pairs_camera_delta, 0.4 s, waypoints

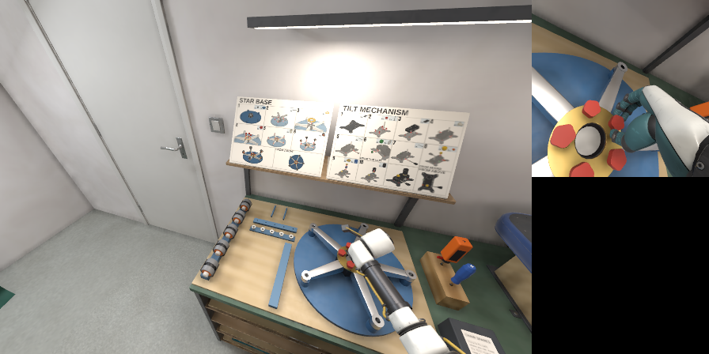R 403 313 772, -1 81 58, 63 -45 64, 21, tips 15 30 124, 24 66 125, 6 66 125, -10 41 57, -22 41 51. Base. Head -13 35. Camera 817, 0 -82 -58

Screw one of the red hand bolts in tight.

position x=+1 y=+0 z=+1 rotation rx=-0.6 ry=+41.8 rz=+29.6 grip=-16 thumb thumb_x=+2 thumb_y=+19 thumb_z=-6 index index_x=-2 index_y=-8 index_z=-2 middle middle_x=+0 middle_y=-7 middle_z=-2 ring ring_x=+0 ring_y=+2 ring_z=-1 little little_x=+0 little_y=+1 little_z=-1
